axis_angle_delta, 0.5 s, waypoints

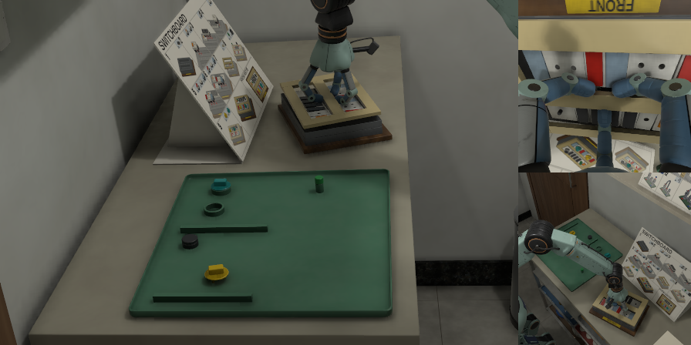R 409 -423 57, 7 -13 -99, 23 97 -11, 28, tips 0 -21 132, 17 8 131, -23 13 133. Base. Camera 293 1327 770, 15 -88 -45, -99 -12 -9

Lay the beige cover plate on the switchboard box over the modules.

position: 0.0 -0.1 0.5; rotation: -0.68 -0.68 0.26 1.1; gripper: 1.3; thumb: 0.0 0.1 0.0; index: -0.2 0.1 0.0; middle: 0.6 -0.4 -0.2
base: 0.0 0.0 0.0
